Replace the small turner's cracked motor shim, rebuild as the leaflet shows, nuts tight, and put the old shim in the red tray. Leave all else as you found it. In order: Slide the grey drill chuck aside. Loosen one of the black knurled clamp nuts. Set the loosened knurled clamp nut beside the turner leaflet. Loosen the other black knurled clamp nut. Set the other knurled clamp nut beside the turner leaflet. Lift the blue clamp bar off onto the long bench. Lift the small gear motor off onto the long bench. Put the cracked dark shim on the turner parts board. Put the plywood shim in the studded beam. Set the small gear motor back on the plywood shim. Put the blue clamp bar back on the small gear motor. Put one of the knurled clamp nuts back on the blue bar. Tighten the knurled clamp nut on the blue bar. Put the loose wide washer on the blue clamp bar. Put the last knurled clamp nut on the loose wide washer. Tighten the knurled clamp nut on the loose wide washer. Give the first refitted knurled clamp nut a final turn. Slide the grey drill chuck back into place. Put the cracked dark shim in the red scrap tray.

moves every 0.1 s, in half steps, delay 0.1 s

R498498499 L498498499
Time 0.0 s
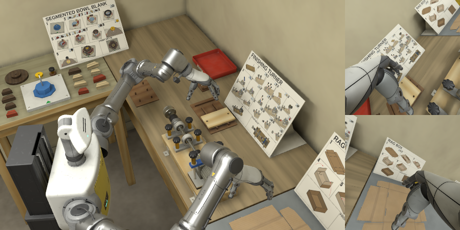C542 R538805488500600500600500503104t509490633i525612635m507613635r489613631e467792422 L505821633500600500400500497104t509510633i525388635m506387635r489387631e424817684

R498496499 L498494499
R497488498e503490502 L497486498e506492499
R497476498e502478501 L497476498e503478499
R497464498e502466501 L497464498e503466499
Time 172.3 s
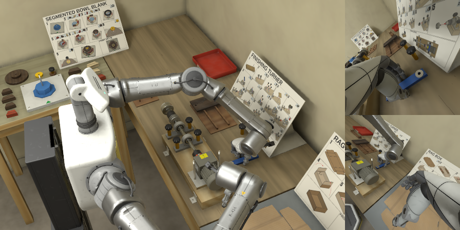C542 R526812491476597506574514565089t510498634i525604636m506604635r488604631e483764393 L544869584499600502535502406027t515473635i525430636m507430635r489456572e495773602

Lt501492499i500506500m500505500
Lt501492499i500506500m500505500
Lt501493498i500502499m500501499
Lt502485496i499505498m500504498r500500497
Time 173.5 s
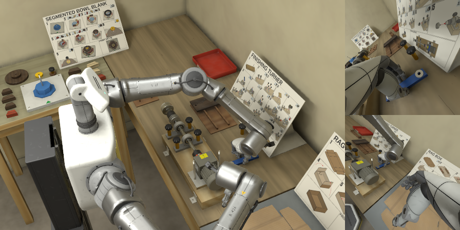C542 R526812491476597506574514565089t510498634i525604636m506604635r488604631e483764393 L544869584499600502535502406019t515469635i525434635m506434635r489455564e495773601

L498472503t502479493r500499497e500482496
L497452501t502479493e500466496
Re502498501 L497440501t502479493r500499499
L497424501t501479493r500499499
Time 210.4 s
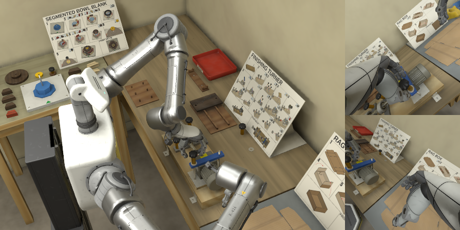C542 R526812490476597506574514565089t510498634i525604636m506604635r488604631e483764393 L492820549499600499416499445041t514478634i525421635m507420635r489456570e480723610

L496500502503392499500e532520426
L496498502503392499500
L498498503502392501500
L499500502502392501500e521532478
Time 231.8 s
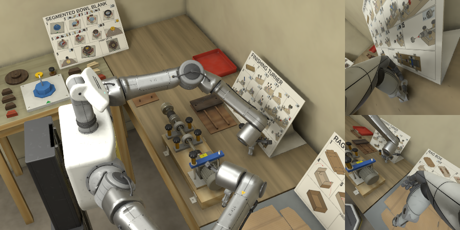C542 R526812491476597506574514565089t510498634i525604636m506604635r488604631e483763393 L555872601501600505488505401006t517465623i518434624m507453580r489457571e493774613

Lm500500496r500500497
L497500501t500494498r500500497
Lm500500497r500500497
Lm500500497r500500497
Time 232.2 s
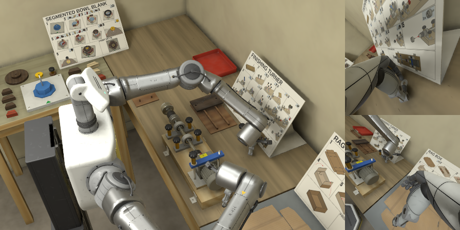C542 R526812491476597506574514565089t510498634i525604636m506604635r488604631e483763393 L555872601500600505488505401006t517465622i519434624m507453576r489457567e493774613

hold
L497496501m500500497r500499497
L497490501
L499484502i501505498m500499497r500499498
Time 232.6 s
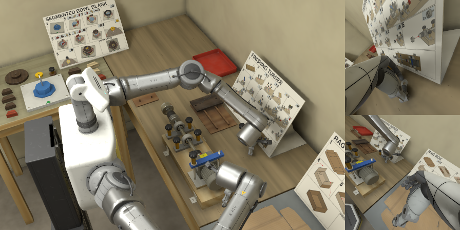C542 R526812491476597506574514565089t510498634i525604636m506604635r488604631e483763392 L555872601500600505488505401006t517465622i519434624m507453572r489456564e492773614

L499482502t500496499i500504498m500499499
L497482501m500500501r500499501
L497482501r500500502
L497484501m500500502
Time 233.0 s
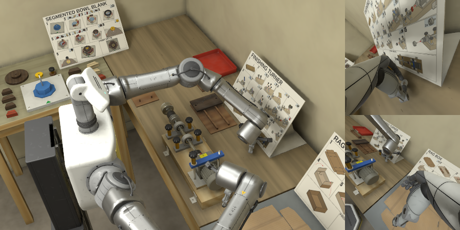C542 R526812491476597506574514565089t510498634i525604636m506604635r488604631e483763392 L555868601500600505488505401006t517465623i518434624m507453572r489455564e492771614

hold
hold
hold
L497476501
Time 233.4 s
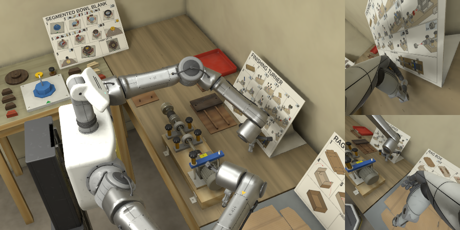C542 R526812491476597506574514565089t510498634i525604636m506604635r488604631e483763392 L555868601500600505488505401006t517465623i518434624m507452573r489455565e492770614

L497452501
L493428496
L487416490
L486408489
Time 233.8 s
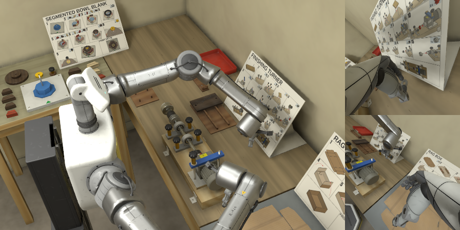C542 R526812491476597506574514565089t510498634i525604636m506604635r488604631e483763392 L554855600501600505488505401006t517465623i518434624m507452573r489455565e491761617

L484408488
L484408488t501495499
L483408485i501505498
L478412479t501494498m500500499r500500499
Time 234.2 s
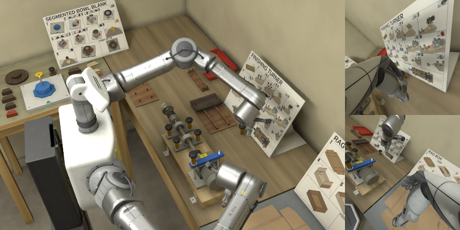C542 R526812491476597506574514565089t510498634i525604636m506604635r488604631e483763392 L551833596501600505488505401006t517465623i518434624m507452573r489455565e487748618

L469420470i501506498m500500498r500499498
L454444456
L443468444m500500498r500499498
L436488435
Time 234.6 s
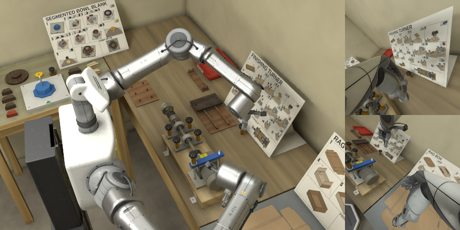C542 R526812491476597506574514565089t510498634i525604636m506604635r488604631e483763392 L543823588501600505488505401006t517465623i518434624m507452571r489454563e485739617

L436498433
L434502431
L433502433
L433504433
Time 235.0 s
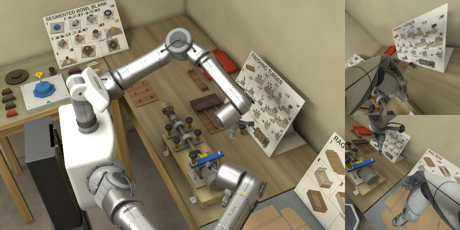C542 R526812491476597506574514565089t510498634i525604636m506604635r488604631e483763393 L529823574501600505488505401006t517465623i518434624m507452570r489454562e486737612

L435504434e512498458
L445506445e511500460
L456510457
L472522476
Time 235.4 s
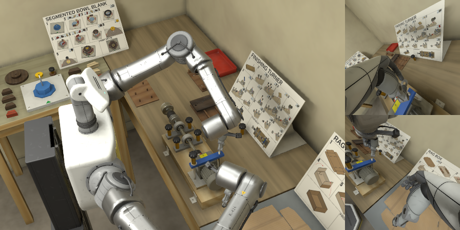C542 R526812491476597506574514565089t510498634i525604636m506604635r488604631e483763393 L517825561501600505488505401006t517465623i518434624m507452570r489454562e488737604

L488526493t500496499i501505498
L496520500t500496499m500500502r500501502
hold
Li500504498m500500502r500501502
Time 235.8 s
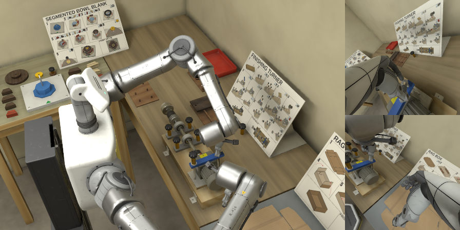C542 R526812491476597506574514565089t510498634i525604636m506604635r488604631e483763393 L517829561500600505488505401006t517465623i518434624m507452571r489455563e489739603

Lm500500502
hold
L498502503
L498506503
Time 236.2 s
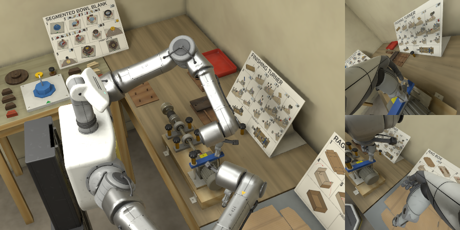C542 R526812491476597506574514565089t510498634i525604636m506604635r488604631e483763393 L517829561500600505488505401006t517465623i518434624m507453573r489455564e489739603

L498506503
L497506501
L497506501
L497506501
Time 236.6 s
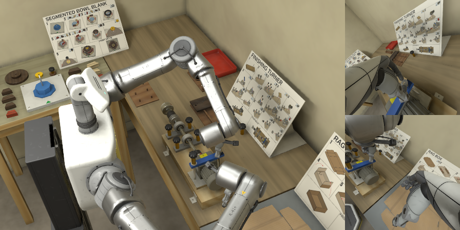C542 R526812491476597506574514565089t510498634i525604636m506604635r488604631e483763393 L517831561500600505488505401006t517465623i518434624m507453573r489455564e489740603

hold
L496502502
hold
hold
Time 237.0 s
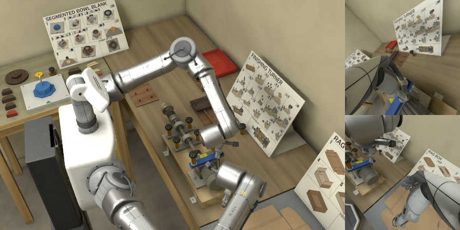C542 R526812491476597506574514565089t510498634i525604636m506604635r488604631e483763393 L517831561500600505488505401006t517465623i518434624m507453573r489455564e490741603

L497502501
L499506502
L499510502
L497508501
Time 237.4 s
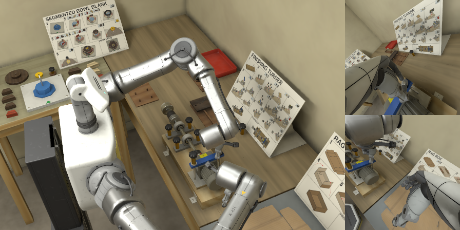C542 R526812491476597506574514565089t510498634i525604636m506604635r488604631e483763393 L517833561500600505488505401006t517465623i518434624m507453573r489455564e490742602

L497504501
hold
hold
Lt500497499i500503499r500500501
Lt500499500i500501500
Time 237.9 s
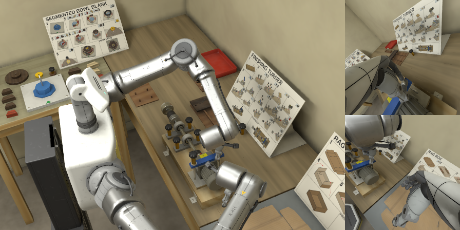C542 R526812491476597506574514565089t510498634i525604636m506604635r488604631e483763393 L517833561500600505488505401006t517465623i518434624m507453573r489455564e490742602

Lt500501500i500499500r500500499
Lr500500499
Lt500502500i500499500
Li500498500
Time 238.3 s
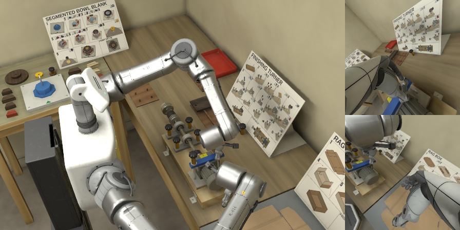C542 R526812491476597506574514565089t510498634i525604636m506604635r488604631e483763393 L517833561500600505488505401007t517466623i518433624m507452573r489455564e490742602

L496486502t499504500i499496500
L496472502t499506500i499494500m500500502r500501502
L497460501t499507500i499493500m500501504r500501505
L497454501m500500505r500501505
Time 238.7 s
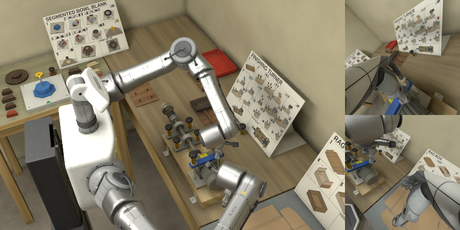C542 R526812491476597506574514565089t510498634i525604636m506604635r488604631e483763393 L517830561501600505488505401015t516471623i517428624m507453575r489456565e489739603

L496458502m500500504r500500504
L498470503
L497484501r500500502
Lm500500501
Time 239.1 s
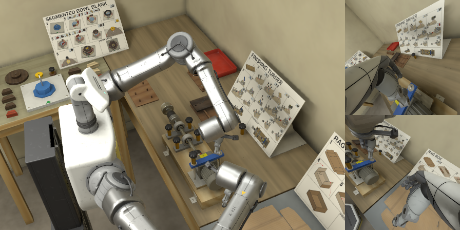C542 R526812491476597506574514565089t510498634i525604636m506604635r488604631e483763393 L517823561500600505488505401020t516474623i517424624m507453579r489456570e487735604

hold
hold
Li500499501m500500501
Lt498506506i501491507m499499512
Lt496519512i502477512m498485537
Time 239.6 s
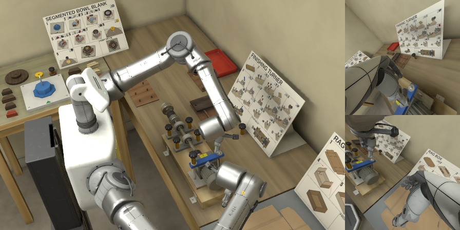C542 R526812491476597506574514565089t510498634i525604636m506604635r488604631e483763393 L517822561500600505488505401027t514478627i517417630m506453589r489457571e487735604

Lt494530510i506470509m499461549
Lt495526504i506479503m501439538
Li506490499
Lt499507498i503496499m501473502
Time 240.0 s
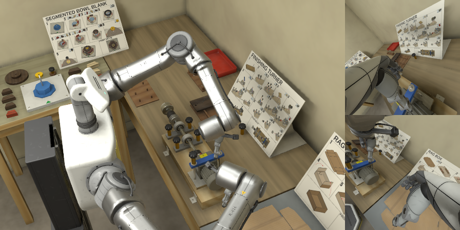C542 R526812491476597506574514565089t510498634i525604636m506604635r488604631e483763393 L517822561500600505488505401097t509507634i524390636m506396636r489457571e487735604

hold
hold
L506498520498498499500t500498501m500501500
L517498541498494499500t501496501i500501500
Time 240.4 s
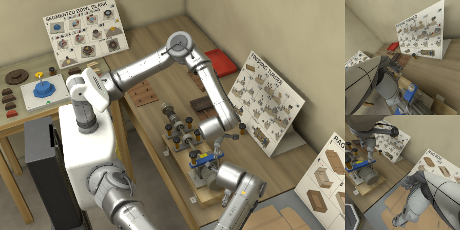C542 R526812490476597506574514565089t510498634i525604636m506604635r488604631e483763393 L518822563501600504489504401104t509509633i525388635m506388635r489457571e487735605

L528500566498488499500t501494500i500504500m500505500
L534500582498484499500t501495500i500506500m500506500
L537498593498482499500t501493500i501505500
L540498595500482500500t501494500i501506500m500506500
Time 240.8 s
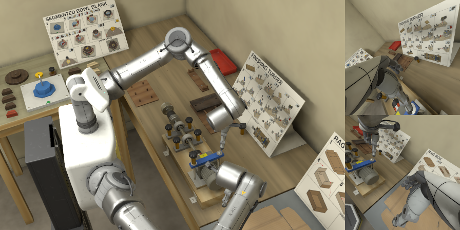C542 R526812491476597506574514565089t510498634i525604636m506604635r488604631e483763393 L525822578500600503499503400092t510502635i525395635m506394635r489457571e484737616

L541498598500482500500i500508500m500508500
L541498598498480499500t501497499m500510500
L541498598499480497500t501494500i500506500m500510500
L541500598499482497500t501493500i500506500m500510500
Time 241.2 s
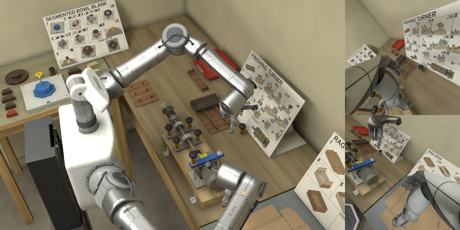C542 R526812491476597506574514565089t510498634i525604636m506604635r488604631e483763392 L534822598500600502513502401076t511496634i526403635m506405635r489457571e481739626

L540506595498482499500t501492500i500508500m500510500e496518521
L540516592498480499500t501491500i500510500m500505500
L534540579499480497500t501495500i500505500m500505500
L528564566499480497500t501496500i500505500
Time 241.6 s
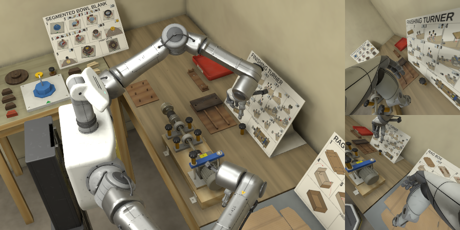C542 R526812491476597506574514565089t510498634i525604636m506604635r488604631e483763392 L543826616499600500527500404056t513486634i526413635m506414635r489457571e480745631

L521580553501482498500t501496500
L516582543501484498500t500498500i500502500
L509572527499488497500t500493500i500503500m500503500r500500497
L503560514499494497500t500499500i500501500m501500500r499500500
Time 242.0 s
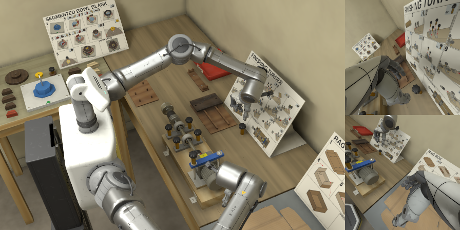C542 R526812491476597506574514565089t510498634i525604636m506604635r488604631e483763392 L547843626499600500538500408049t513482634i526416635m506417635r489457571e484757631

L500546504501498498500r500500501
L497538501i500499500m500498500
L498520499
L497508501
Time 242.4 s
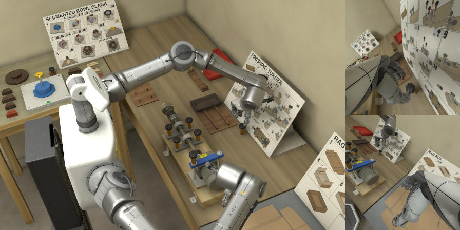C542 R526812491476597506574514565089t510498634i525604636m506604635r488604631e483763392 L548851626500600500539500408050t513482634i526417635m507416635r489457571e485763629

hold
hold
L497516501
L498534499
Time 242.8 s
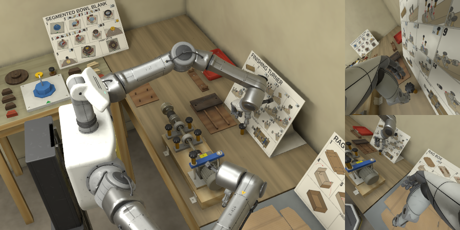C542 R526811491476597506574514565089t510498634i525604636m506604635r488604631e483763392 L548852626500600500539500408050t513482634i526416635m507416635r489457571e486764629

L498542499
L498536499
L496522500
hold
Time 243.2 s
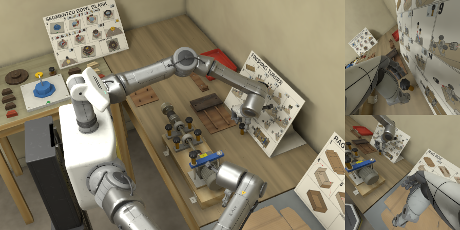C542 R526812491476597506574514565089t510498634i525604636m506604635r488604631e483763392 L548860626500600500539500408050t513482634i526416635m507416635r489457572e487769628

hold
Lt500498500i500502500m500502500
Lt501495500i500505500m500505500
Lm500505500
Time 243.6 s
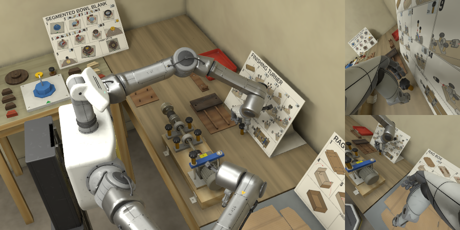C542 R526812491476597506574514565089t510498634i525604636m506604635r488604631e483763392 L548860626500600500539500408043t514479634i526420635m507420635r489457572e487769628

Lt501496500i500505500m500505500
Lt501497500i500505500m500505500
Lt500497500i500505500m500505500
Lt500497500i500505500m500505500
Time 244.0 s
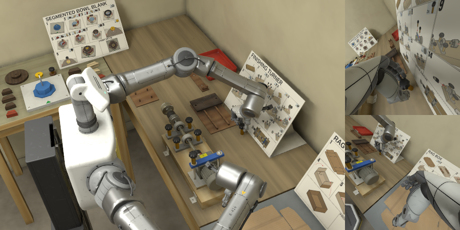C542 R526812491476597506574514565089t510498634i525604636m506604635r488604631e483763392 L548860626500600500539500408033t514475634i526426635m507426635r489457572e487769628

Lt501497500i500505500m500505500
Lt501496500i500505500m500505500
Li500505500m500505500
Lt500501500i500501500m500505500
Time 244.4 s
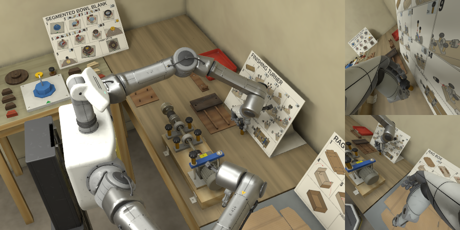C542 R526812491476597506574514565089t510498634i525604636m506604635r488604631e483763392 L548860626500600500539500408027t515473634i526430636m507431636r489457572e487769628

Lt500496499i500502499m500502499
Lt501487497i499505498m500504497r500500497
Lt502481496i499508498m500506497
Lt501486497i499507498m500505498r500500497
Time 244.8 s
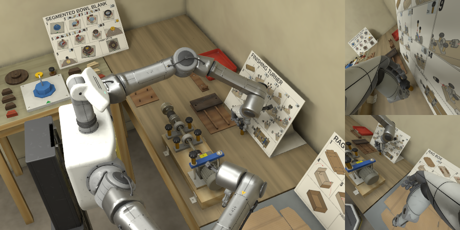C542 R526812491476597506574514565089t510498634i525604636m506604635r488604631e483763392 L548860626500600500539500408024t515472634i526431635m507432635r489456569e487769628

Lt501486497i499508498m500506498r500500497
Lt501487497r500500497
Lt501486496m500507497r500500497
Lt501485496r500499497
